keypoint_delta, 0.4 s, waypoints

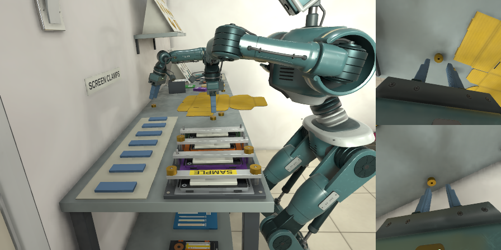R -201 284 1280, -36 93 3, -32 -9 -94, 35. L 91 295 1023, 1 100 2, 8 -2 100, 41. Base. Camera 343, -2 34 94, 100 7 0

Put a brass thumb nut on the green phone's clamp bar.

R487510515501500500500500500 L500500500 B500500500
